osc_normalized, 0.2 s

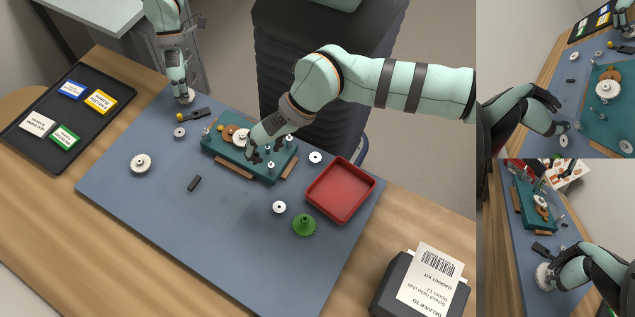R 348 -211 872, 0 0 -100, 83 56 0, 7, tips 12 30 104, 19 50 105, 3 49 104. L 436 84 954, 0 1 -100, -83 56 0, 26, tips 13 -20 105, 18 -59 105, 4 -58 105. Base. Camera 734 285 1558, -37 -34 -86, -55 83 -10

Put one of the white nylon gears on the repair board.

[-0.007, -0.022, -0.064, 0.000, 0.000, 0.000, 1.00, 0.000, 0.000, 0.000, 0.000, 0.000, 0.000, 0.000, 0.000, 0.000, -0.111, -0.248, 0.002, 0.000, 0.000, 0.000, 0.35, 0.000, 0.000, 0.000, 0.000, 0.000, 0.000, 0.000, 0.000, 0.000, 0.000, 0.000, 0.000]
